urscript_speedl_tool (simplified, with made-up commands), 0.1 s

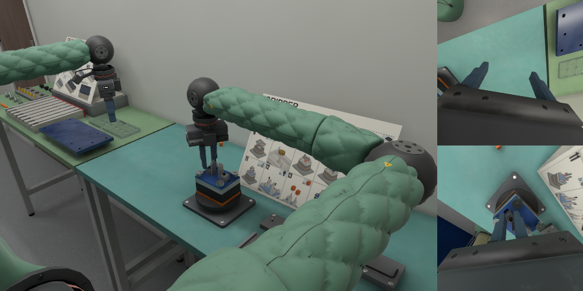R -54 507 870, 0 100 0, 97 0 25, 17. L -378 423 1087, 0 100 0, -29 0 96, 88. Camera 1487, -2 46 89, 100 5 0

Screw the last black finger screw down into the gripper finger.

right: speedl(in_tool([0.001, -0.001, 0.000, 0.00, 0.00, 0.00]), a=5)
right: rq_move(204)
left: speedl(in_tool([0.001, 0.000, 0.000, 0.00, 0.00, 0.00]), a=5)
left: rq_move(51)
